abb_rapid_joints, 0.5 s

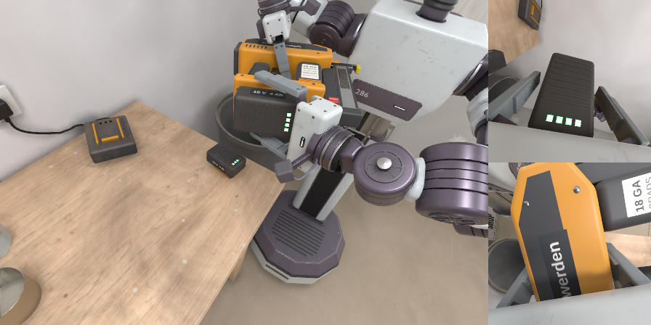R joints 154 75 -106 141 -73 58 -115, 274 -242 1213, -6 45 -89, 94 33 10, 86. L joints 75 5 -45 75 -65 26 -36, 501 -206 1251, -30 -94 -15, -7 -14 99, 104. Torso joints 774. Camera 859 -71 1526, -62 -25 -75, -50 85 13
T_ROB_R: MoveAbsJ [154.4,74.8,-106.4,141.3,-73.2,57.6,-114.9], vmax, fine, tool0;
T_ROB_R: g_MoveTo 85.7;
T_ROB_L: MoveAbsJ [74.7,4.8,-44.6,74.7,-64.8,26.4,-35.8], vmax, fine, tool0;
T_ROB_L: g_MoveTo 103.5;
Set_torso [774.1];

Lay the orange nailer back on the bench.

T_ROB_R: MoveAbsJ [156.7,77.5,-104.6,142.5,-72.8,57.1,-115.0], vmax, fine, tool0;
T_ROB_R: g_MoveTo 76.0;
T_ROB_L: MoveAbsJ [76.7,7.0,-45.7,69.8,-66.2,31.5,-39.1], vmax, fine, tool0;
Set_torso [775.2];
